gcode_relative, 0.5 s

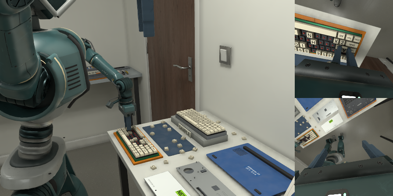R 330 -254 552, 0 0 -100, 0 -100 0, 110. L 273 372 50, 0 0 -100, -27 96 0, 17. Base. Camera 276 -852 599, 8 94 -32, 99 -10 -6

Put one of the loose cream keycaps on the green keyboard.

T2 G91 G1 X2.3 Y1.1 Z-6.8 A0.0 B0.0 C-0.5 S9.6
